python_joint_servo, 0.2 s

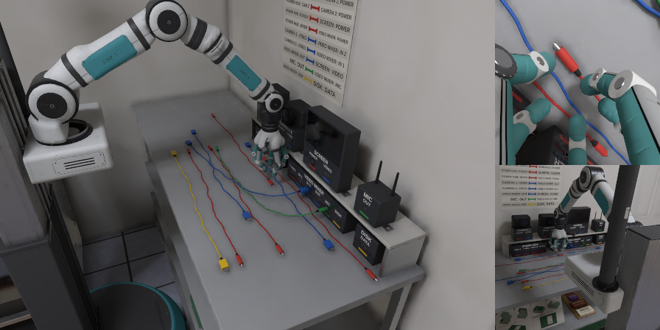R joints 3 54 82 -2 44 -92, 677 -41 62, 0 -2 -100, -1 100 -2, 52, tips 0 -44 147, 15 -5 147, 17 23 147, -17 24 146, -34 -11 149. Torso joints 790. Base. Camera 175 -1009 755, 33 78 -53, 92 -40 0
arm.servo_j([0.058, 0.949, 1.434, -0.034, 0.759, -1.610])
arm.gripper.move(0.052)
arm.move_thumb(0.000, -0.044, 0.147)
arm.move_index(0.015, -0.005, 0.147)
arm.move_middle(0.017, 0.023, 0.147)
arm.move_ring(-0.017, 0.024, 0.146)
arm.move_little(-0.034, -0.011, 0.149)
torso.move(0.790)
base.move(0.000, 0.000, 0.000)

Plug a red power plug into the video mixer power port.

arm.servo_j([0.058, 0.972, 1.425, -0.035, 0.744, -1.609])
arm.gripper.move(0.051)
arm.move_index(0.015, -0.005, 0.146)
arm.move_ring(-0.017, 0.023, 0.146)
